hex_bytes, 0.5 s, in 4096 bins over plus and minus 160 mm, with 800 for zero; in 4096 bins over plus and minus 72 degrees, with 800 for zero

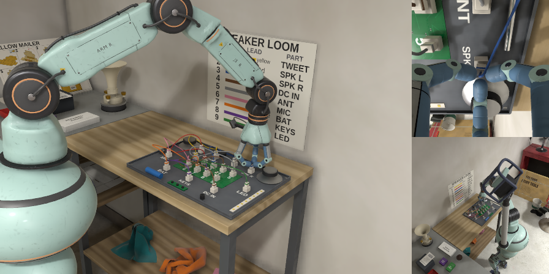R 158 568 1113, -3 100 3, 95 2 31, 9, tips 0 -13 134, 11 9 134, -9 5 132. Base. Camera 603, 1 39 92, 100 -2 0

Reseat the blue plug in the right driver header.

7EC80C83475B6DC7FFD718007D67FE82E81B80A7E0811800800800800
